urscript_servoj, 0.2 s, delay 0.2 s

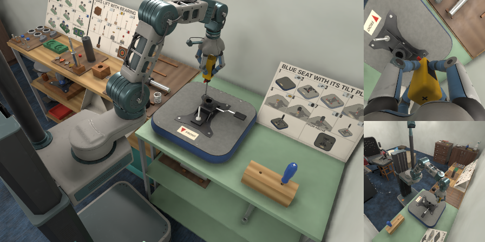R joints 7 -4 26 84 0 70 -11, 652 -43 232, 0 0 -100, 99 13 0, 35, tips 0 -26 157, 27 0 156, 0 27 157, -27 0 156. Torso joints 585. Base. Camera -169 -617 921, 52 46 -72, 68 -73 2
servoj([0.1169, -0.0635, 0.4541, 1.4643, 0.0071, 1.2265, -0.1937])
rq_move(200)
set_thumb([0.000, -0.026, 0.157])
set_index([0.027, 0.000, 0.156])
set_middle([0.000, 0.027, 0.157])
set_ring([-0.027, 0.000, 0.156])
set_torso([0.585])
set_base([0.000, 0.000, 0.0000])

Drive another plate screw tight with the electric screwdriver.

servoj([0.1173, -0.0624, 0.4545, 1.4899, 0.0062, 1.1980, -0.1861])
rq_move(224)
set_thumb([0.000, 0.002, 0.143])
set_index([-0.016, 0.001, 0.127])
set_middle([0.000, -0.018, 0.125])
set_ring([0.016, 0.001, 0.127])
set_base([0.000, 0.000, -0.0001])
